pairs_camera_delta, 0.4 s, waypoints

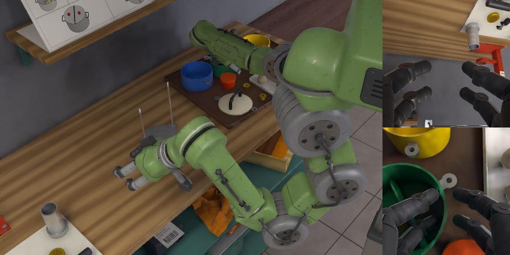R 165 -230 1659, 50 29 82, 67 46 -58, 16, tips 18 -16 147, 18 16 147, -18 16 146, -18 -16 146. L -130 89 991, -58 25 77, -54 59 -60, 35, tips 18 26 147, 18 -26 146, -18 -26 146, -18 26 146. Base. Camera 997, -6 -74 -67

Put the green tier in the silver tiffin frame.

R: position x=+0 y=+2 z=+1 rotation rx=+0.0 ry=-0.1 rz=+0.0 grip=-10 thumb thumb_x=+0 thumb_y=+5 thumb_z=+0 index index_x=+0 index_y=-6 index_z=+0 middle middle_x=+0 middle_y=-5 middle_z=+0 ring ring_x=+0 ring_y=+5 ring_z=+0 | L: position x=+0 y=+0 z=+0 grip=+1 thumb thumb_x=+0 thumb_y=+1 thumb_z=+0 index index_x=+0 index_y=+0 index_z=+1 middle middle_x=+0 middle_y=+0 middle_z=+1 ring ring_x=+0 ring_y=+0 ring_z=+1 | base forward=+0 left=+0 turn_left=+0.0
